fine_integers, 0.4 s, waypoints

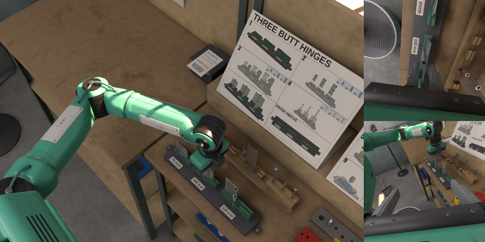R 374 -252 315, 22 90 -38, 96 -26 -5, 110. L 559 116 109, 0 0 -100, 100 5 0, 20. Base. Camera 174 -311 1227, 32 46 -83, 77 -64 -5
37381,-25160,31536,-17266,-12824,-11080,11000,55868,11550,10939,-21699,-22712,-4,1989,0,0,0

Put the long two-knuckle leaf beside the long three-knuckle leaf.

37380,-25144,31537,-17268,-12836,-11087,11000,55930,11555,12007,-21671,-22692,89,2020,-3,2,2
